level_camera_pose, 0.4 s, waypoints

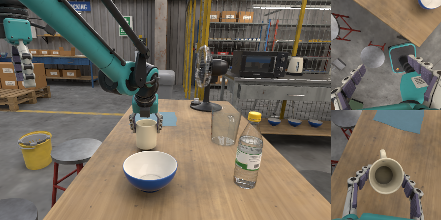R -65 295 724, -2 87 50, 100 0 4, 77. L -381 103 558, 0 100 0, 67 0 -74, 116. Camera 374, 1 29 96, 100 -2 0
R484574431498587550600500504077 L405526389500600500567500426116

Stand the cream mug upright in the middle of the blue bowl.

R485555422498587550600500504068
